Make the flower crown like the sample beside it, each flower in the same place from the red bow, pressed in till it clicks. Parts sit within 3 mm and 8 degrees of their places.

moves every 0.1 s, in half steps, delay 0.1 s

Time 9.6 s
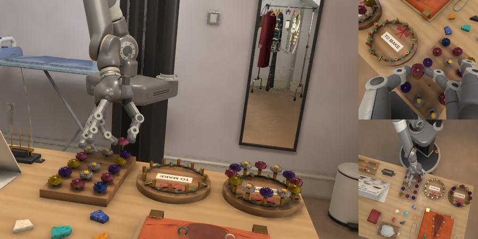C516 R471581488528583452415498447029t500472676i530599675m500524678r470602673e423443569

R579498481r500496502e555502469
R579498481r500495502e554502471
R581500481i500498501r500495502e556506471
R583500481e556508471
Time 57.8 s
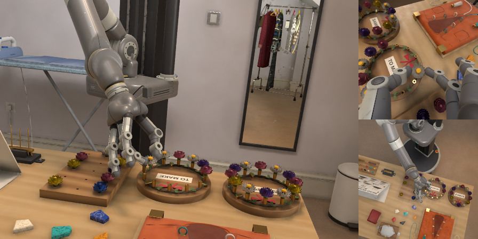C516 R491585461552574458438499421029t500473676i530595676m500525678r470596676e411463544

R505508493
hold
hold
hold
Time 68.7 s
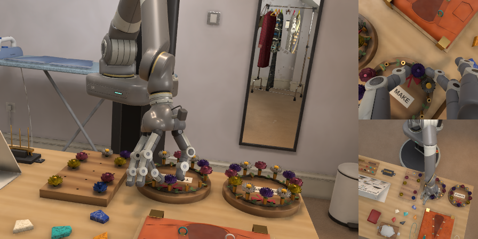C516 R503591455519591462413498451035t500469676i530594677m500528678r470595676e473457548

Ri500504498m500502500r500504498
Rt500499500i500516491m500502500r500515492e516502504
Rt500499500i500517491r500520488e525502510
Ri500516490r500520488e527504510
Ri500516489r500516489e529504510
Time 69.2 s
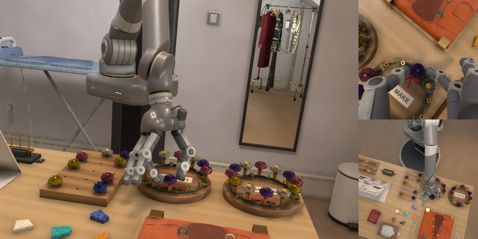C516 R503591455519591462413499451039t500468676i530609669m500530678r470610668e477458549

Ri500513490r500510492e531506510
Ri500510492r500505495e531506512
Rr500503497e533508513
Ri500504496e535508513
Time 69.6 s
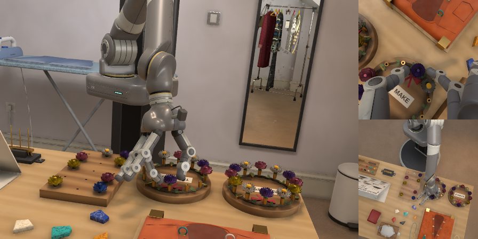C516 R502591455520591462413499451039t500468676i530622660m500530678r470620662e483459551

R500492502i500504496
R498482502
R493472507498504500500i500504496r500505496
R490468515498510500500
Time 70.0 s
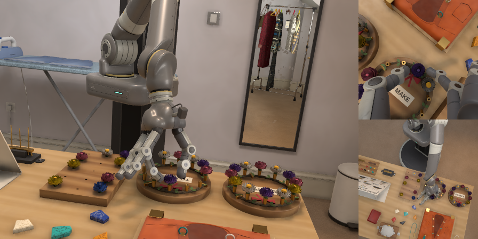C516 R502589456519591462412499452039t500468676i530622660m500530678r470621660e486458555

R484476528496518497500
R474490539494524497500r500501499
R467496546492530499500
R469500550492532499500
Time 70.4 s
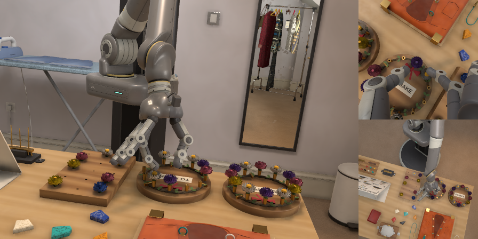C516 R497585462515589456406499465039t500468676i530622660m500530678r470625657e484452563

R469502552492532499500
R465502550492532499500
R465502550492534499500
R467502552492534499500
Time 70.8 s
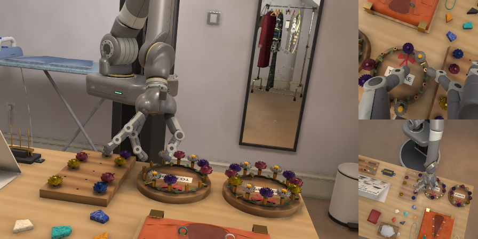C516 R490584473504586448401499490039t500468676i530622660m500530678r470625657e482447571

R469502550492532501500
R467502550492532503500e508494533
R467504550492532503500e504494527
R467504550492532503500e503494521
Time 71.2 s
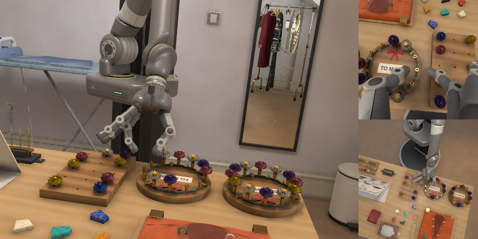C516 R482584486489582443402499518039t500468676i530622660m500530678r470625657e482445578

R469504550492532503500e496494514
R469504550494534503500e497496510
R467504548494534503500e503500508
R469506546493532505500e504502501
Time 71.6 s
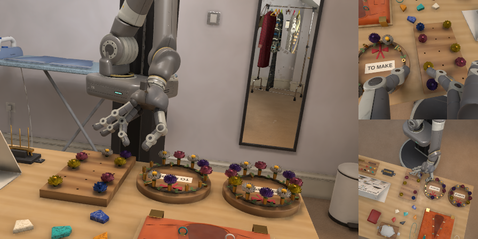C516 R474585497473578443409499542039t500468676i530622660m500530678r470625657e481444581

R474514541493528505500e515508494
R478522531495522503500e531516492
R485522522497516504500e533518492
R492518513
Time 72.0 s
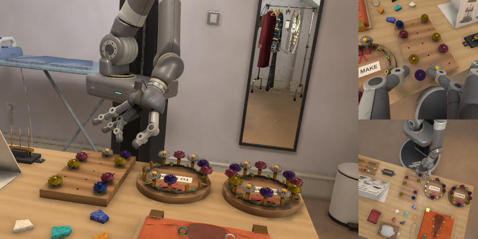C516 R470588504462575446417499556039t500468676i530622660m500530678r470625657e486446580

R497510504500504500500
R498504502500502500500
R500500500
hold
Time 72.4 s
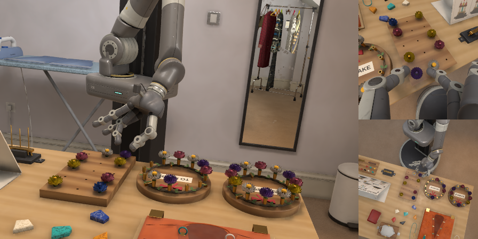C516 R469590505460574447419498559039t500468676i530622660m500530678r470625657e488448579

hold
R502510498
R504522499
R504528499
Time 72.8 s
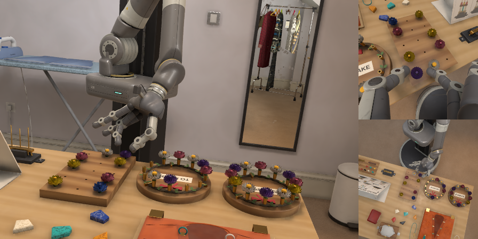C516 R469592505460574447419498559039t500468676i530622660m500530678r470625657e491449578

R502530500t500502500i500503497m500498500
R500524502t500504500m500495500
R500514500
R500506500t500504500m500495500
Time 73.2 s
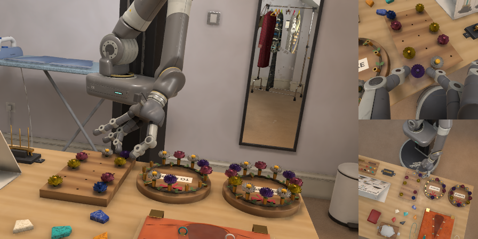C516 R470597505460574446419498559033t500470676i530621660m500527678r470625657e496453576

Rt500501500m500499500
Rt500503499i500503497m500494498r500498501
Rt500507498i500499500m500488496r500495505
Rt500511497i500496504m500482494r500493506
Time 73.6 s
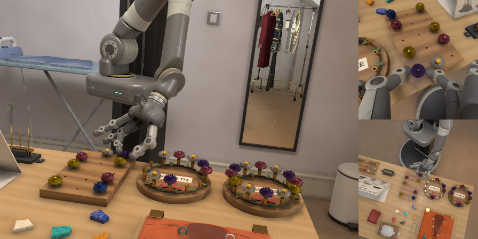C516 R470598505460574447419498559031t500471676i530619662m500525678r470623658e496453576

R500492500i500494505m500484495r500492506
R500480500t500512497i500494504m500484495r500492506
R500460500i500494504m500484495r500492506
R505442497i500495504r500492505
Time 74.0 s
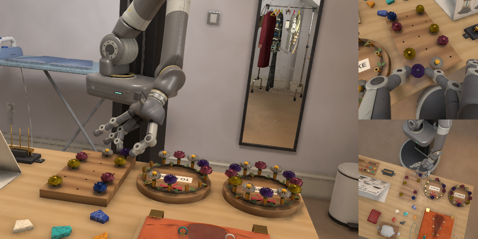C516 R470593505460574446419498559029t500472676i530611668m500525678r470614666e491450578

R518440488i500493504r500492505
R534450476i500493504m500483494r500492505
R554468463i500495503r500492505
R569488453i500495503r500492505
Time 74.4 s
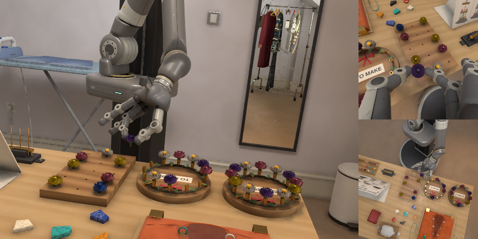C516 R477582500460575447419498559029t500472676i530604672m500525678r470604672e483445581

R569508453
R560520460
R540522473
R520516487
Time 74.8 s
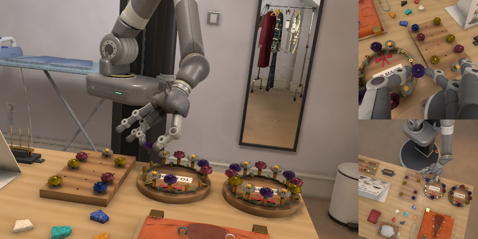C516 R490585491459574447419498559029t500472676i530601674m500525678r470599675e492451575

R507508495
hold
R500500500
hold
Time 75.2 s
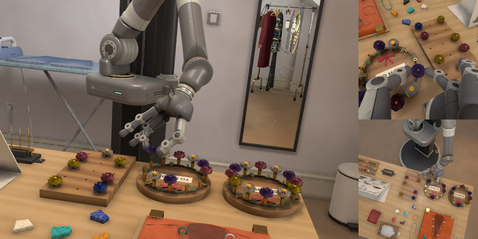C516 R491587491460574447419498559029t500472676i530601674m500525678r470599675e493452574

hold
R498504500
R498508498e512506502
R500510498
R502510500
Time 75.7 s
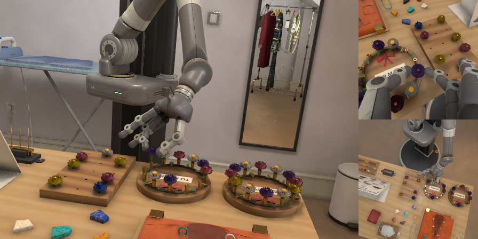C516 R490588490460574447419498559029t500472676i530601674m500525678r470599675e495453574

R500512502
R500512500
R500510500
R500510500
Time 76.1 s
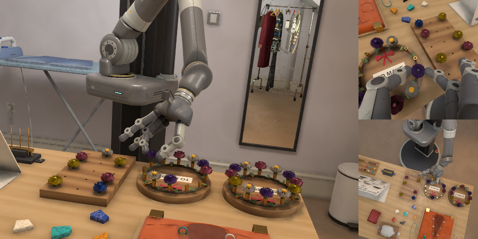C516 R491591490460574447419498559029t500472676i530601674m500525678r470599675e497455574

hold
R500502500
hold
hold
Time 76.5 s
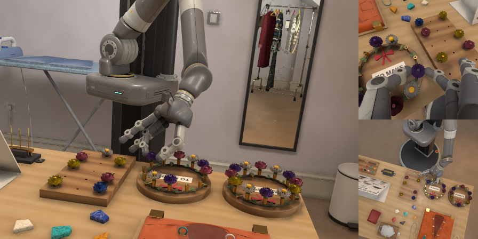C516 R491591490460574447419498559029t500472676i530601674m500525678r470599675e497455573

R500510500t500513496m500480493r500499500
R498518500t500515495m500477492
R500518500m500476491
Rt500515495r500498501
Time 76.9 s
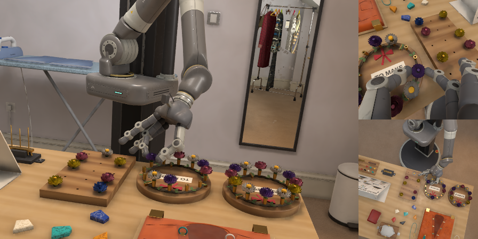C516 R491593490460574446419499559028t500473675i530601674m500525677r470597675e499456573

R500504500r500497501
R500494500
R498492500
hold
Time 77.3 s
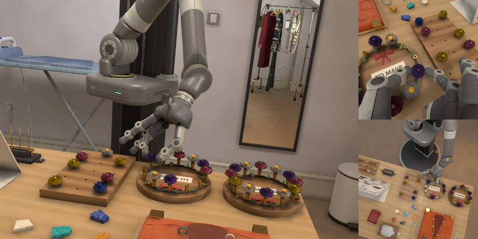C516 R490592490460574447419498559028t500473675i530601674m500525677r470594676e497455573

hold
R500498500t500508498m500487496
R500500500t500501500m500499500
Rt500498500m500501500
Rt500497500m500502500
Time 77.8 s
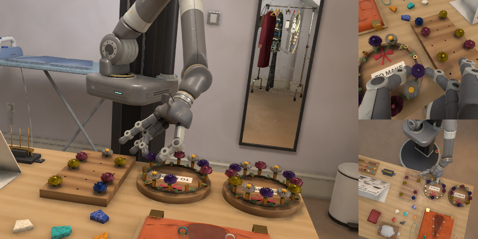C516 R491592490460574447419498559033t500471676i530601674m500527678r470594676e498455573

Rt500497500m500503500
hold
R500498500
R500490500t500499500i500511493m500501500r500514493
R496480501t500499500i500517489m500501500r500517491
R483466504i500518487m500501500r500517490
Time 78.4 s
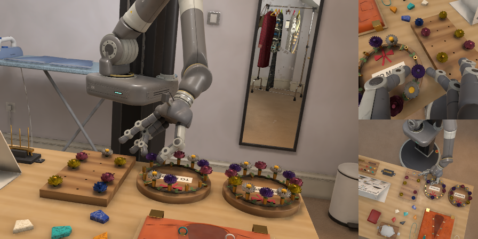C516 R490590490460574447419498559037t500469676i530605672m500529678r470600674e496454574

R467456504500502500500t500499500i500512491r500516489
R445466504t500499500i500506495r500514489
R427482504500504500500i500509492r500511491
R414494506500506500500i500508493
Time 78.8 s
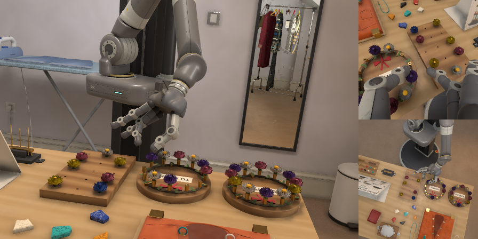C516 R481583491459574447420498560039t500468676i530619662m500530678r470620661e487448576

R408498507i500505496r500503497
R406498507500504500500i500503497r500502499
R406500507500506500500e480492499
R408506507500506502500
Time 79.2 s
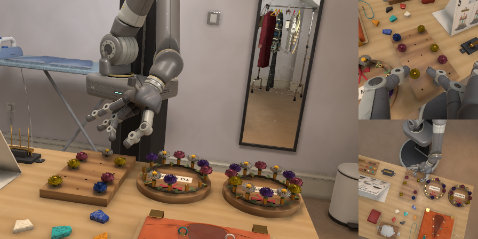C516 R461582493458575448422499562039t500468676i530624657m500530678r470625656e480445576

R412512508500504502500
R422524507500504500500
R437532505500504500500
R461528505
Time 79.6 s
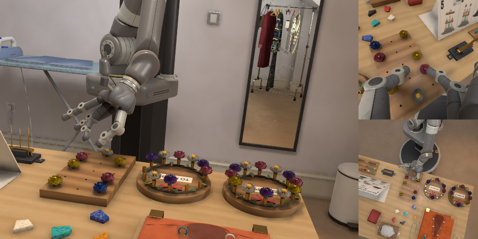C516 R443587494456575450424499565039t500468676i530625657m500530678r470625657e480447571

R481520503
R492510501
R498502500
hold
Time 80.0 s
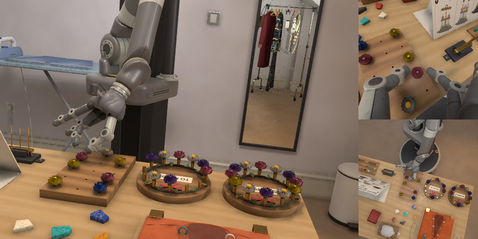C516 R439590495456574450424498565039t500468676i530625657m500530678r470625657e481448568

hold
R500510500
R500522500
R502528500
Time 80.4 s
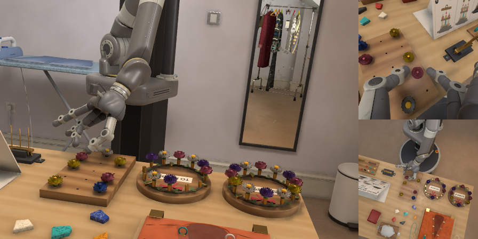C516 R439592495455574450424498565039t500468676i530625657m500530678r470625657e483450566

R502528500t500504500m500496500
R500520500t500505500m500495500
R500512500m500495500
R500506500t500505500m500495500
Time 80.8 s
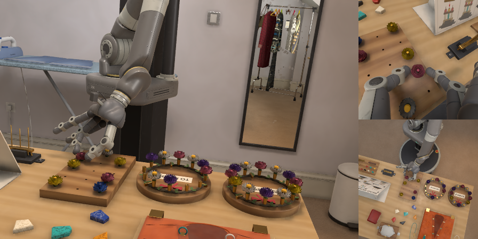C516 R439597495455574450424498565033t500471676i530625657m500527678r470625657e485453561

Rt500502500i500499501m500496499
Rt500506498i500495504m500490497r500497503
Rt500510497i500493506m500483494r500493506
R498498500t500511496i500493506m500482493r500491508
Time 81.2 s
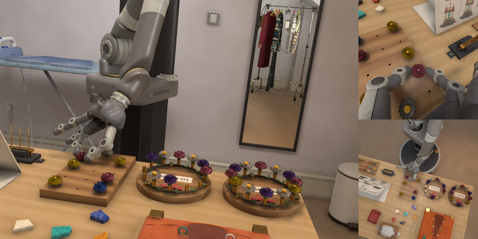C516 R439597495455574450424498565030t500473676i530621660m500525678r470622659e485454561

R500490500t500512497i500492506m500481494r500492507
R500476500t500512496i500492506m500482494r500492506
R502456500i500492506r500492506
R508442497i500492505r500494504
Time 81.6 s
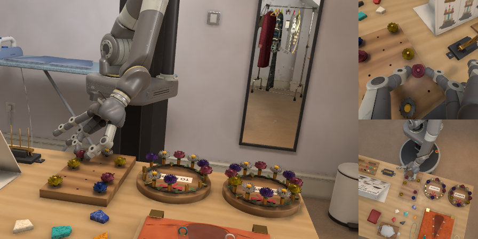C516 R439594495455574450424498565029t500473676i530613666m500525678r470613667e482450566

R523442493i500492505r500494504
R544452486i500492505r500497502
R570470477i500492505r500497502
R586488474i500492504
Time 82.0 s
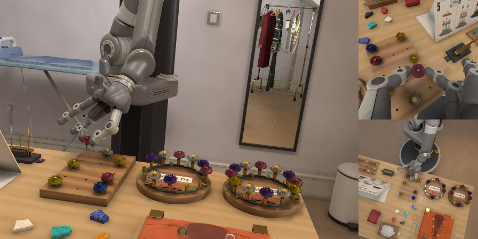C516 R446582493456575450424499565029t500473676i530604672m500525678r470608670e479444576

R597498471i500495502
R601500470
R599502469i500497501
R595506469
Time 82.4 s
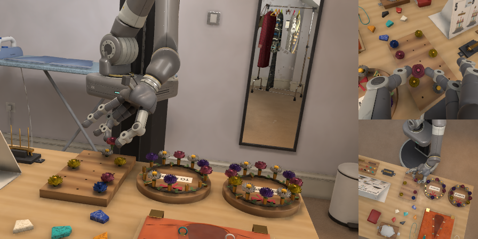C516 R468581486455574450424498565029t500473676i530598675m500525678r470606672e486449573

R582514473e544530486
R568522479
R542520488
R521516493
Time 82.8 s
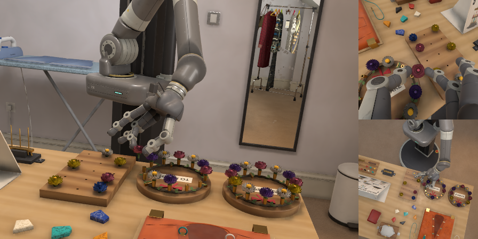C516 R485585481455574450424498565029t500473676i530595676m500525678r470606672e494455570

hold
R502502500
hold
hold
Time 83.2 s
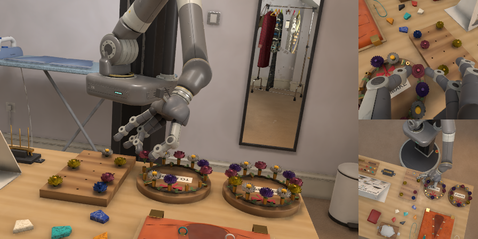C516 R486586480455574450424498565029t500473676i530595676m500525678r470606672e495456569

hold
R500504500
R500508500
R500510500
R498510500
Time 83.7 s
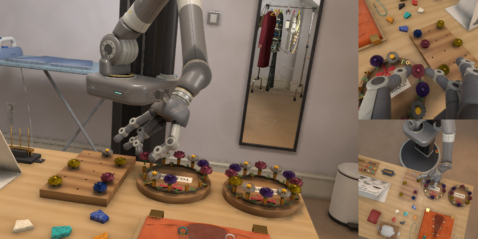C516 R486588480455574450424498565029t500473676i530595676m500525678r470606672e496457569

R498512500
R500512500
R500510500
R500510502
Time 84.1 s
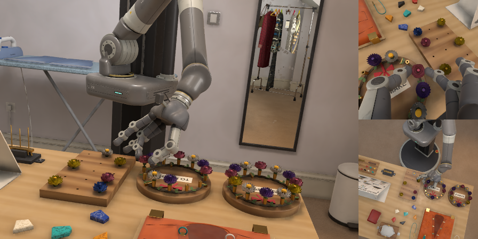C516 R486590480455574450424498565029t500473676i530595676m500525678r470606672e498458568

hold
hold
hold
R500510500t500515495m500476491
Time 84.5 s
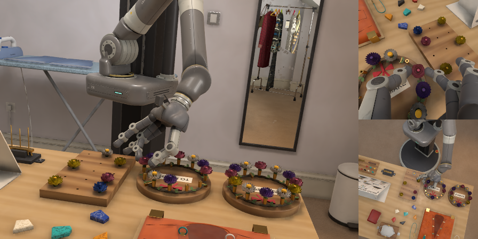C516 R486591480456574450424498565029t500473676i530595676m500525678r470606672e498459568

R500518500t500516495m500475491
R500516500
hold
R500504500
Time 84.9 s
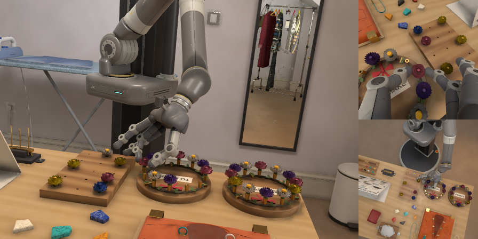C516 R486592480455574450424499565028t500474675i530595676m500525678r470606672e500460567

R500494500
R500494500
R500494500
hold
hold
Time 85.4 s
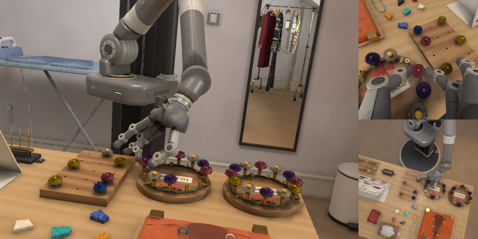C516 R486592480455574450424498565029t500473676i530595676m500525678r470606672e498459567

R500498500t500508498m500487496
R500500500t500499500m500499500
Rt500498500m500501500
Rt500497500m500502500
Rt500496500m500503500
Rm500503500
hold
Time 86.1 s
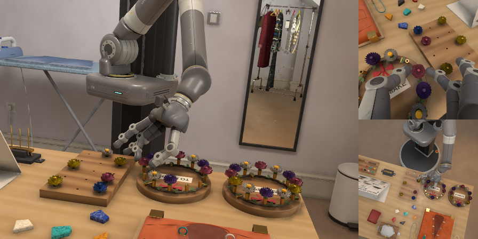C516 R486592480455574450424498565037t500469676i530595676m500530679r470606672e499459567

R500500502i500512494r500508495
R498490502t500499500i500517491r500510493
R495478503i500517490r500510493
R488464511500502500500i500516489r500509493
R477458521i500514490r500508494
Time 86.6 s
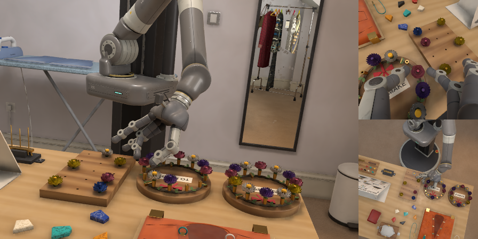C516 R486588480455574450424498565039t500468676i530611667m500530679r470615665e495456569

R459468535i500511492
R443482547500502500500r500505496
R436494554500504500500i500502498r500505496
R431500559e476478531
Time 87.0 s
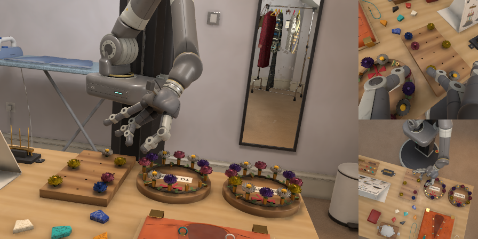C516 R476582489455574451425499566039t500468676i530623658m500530679r470622659e487448576

R429506559500504500500e480482528
R431512559e485486520
R441524550
R454532540500502502500
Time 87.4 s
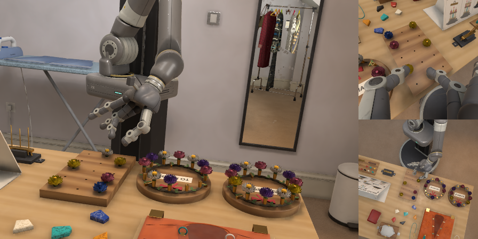C516 R461585502455575451426499568039t500468676i530624657m500530679r470625657e484445580

R470528524
R484518512502502500500e508508487
R493510507502502500500e497502490
hold
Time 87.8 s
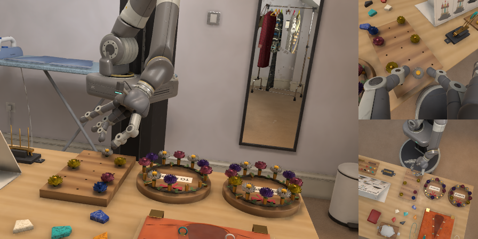C516 R455590507454574452427498568039t500468676i530624657m500530679r470625657e487447578

hold
hold
R502512498
R503524496
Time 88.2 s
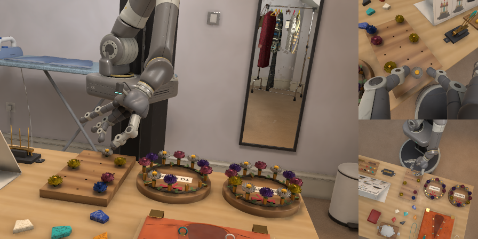C516 R455590507453574452427498569039t500468676i530624657m500530679r470625657e488448578

R502528498
R500528500t500505500m500495500
R498522502m500494500
R500514502t500505500m500494500
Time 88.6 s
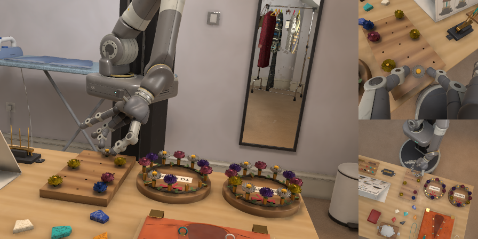C516 R456596506453574452427498569036t500469676i530624657m500529679r470625657e495453574

Rt500505500m500494500
Rt500503499m500495498r500499501
Rt500507498i500495504m500488496r500496504
Rt500511496i500493506m500482493r500493506
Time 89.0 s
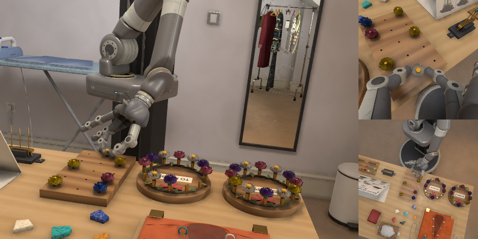C516 R456598507453574452427498569031t500472676i530624657m500526679r470624657e495454574

R498498500t500512496i500493506m500482493r500491507
R498490500t500513496i500492506m500481494r500490508
R500478500t500512496i500492506r500493505
R502458498i500492506r500497502
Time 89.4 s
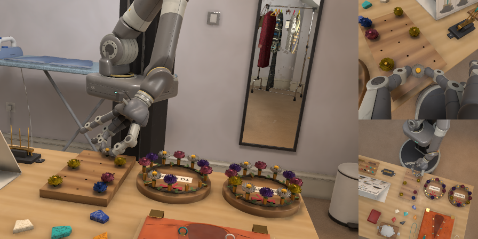C516 R456595507453574452427498569029t500473676i530614665m500525678r470611669e493452575

R507440495i500492505r500498501
R518434484i500492505r500497502
R532440472i500492505r500496503
R550460457i500492504r500495503
